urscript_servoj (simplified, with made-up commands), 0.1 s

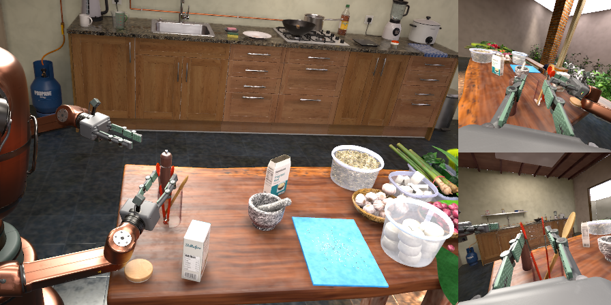R joints -16 25 14 105 -39 46 -115, 496 -375 172, 82 52 22, 51 -85 10, 56. L joints 27 22 -36 114 -124 29 -25, 501 -166 211, 42 -90 -7, -91 -42 -5, 44. Torso joints 286. Camera -107 -1293 873, 61 64 -47, 76 -64 10
right: servoj([-0.2853, 0.4287, 0.2412, 1.8296, -0.6759, 0.8035, -2.0039])
right: rq_move(151)
left: servoj([0.4797, 0.3807, -0.6274, 1.9823, -2.1643, 0.5067, -0.4399])
left: rq_move(175)
set_torso([0.286])

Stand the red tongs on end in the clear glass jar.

right: servoj([-0.3026, 0.4389, 0.2440, 1.8347, -0.6543, 0.8087, -2.0155])
